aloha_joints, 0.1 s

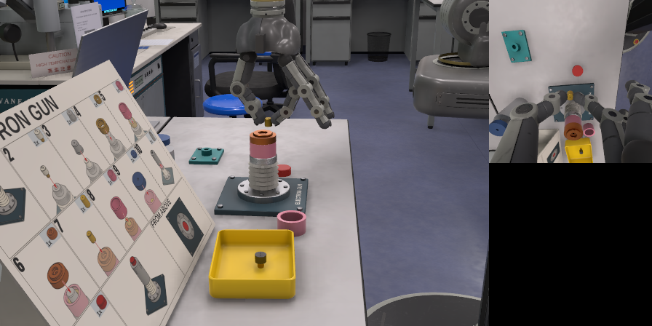R joints -12 30 47 104 -44 67 -132, 406 393 128, 0 0 -100, -100 -5 0, 9, tips 0 -18 176, 30 104 172, 0 14 178, -30 107 171. Torso joints 738. Camera 109 1430 427, 30 -89 -34, -95 -31 -2
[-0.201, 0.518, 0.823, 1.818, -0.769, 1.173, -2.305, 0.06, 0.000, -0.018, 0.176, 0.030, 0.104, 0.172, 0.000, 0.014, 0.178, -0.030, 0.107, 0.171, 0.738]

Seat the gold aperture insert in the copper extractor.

[-0.300, 0.552, 0.815, 1.693, -0.804, 1.285, -2.300, 0.00, 0.000, -0.013, 0.174, 0.030, 0.098, 0.175, 0.000, 0.006, 0.175, -0.030, 0.105, 0.172, 0.738]
